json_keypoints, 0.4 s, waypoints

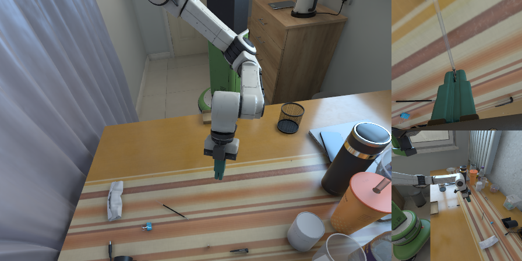R 633 465 64, 35 15 -93, -40 92 -1, 2. Camera 917 686 620, -49 -52 -70, -65 75 -10
{"arm": {"points": [591.0, 447.3, 175.1, 637.3, 454.7, 64.1, 628.6, 474.7, 63.9]}}

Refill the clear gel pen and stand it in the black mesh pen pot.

{"arm": {"points": [500.4, 379.9, 178.7, 547.6, 366.2, 68.7, 548.4, 386.7, 68.4]}}
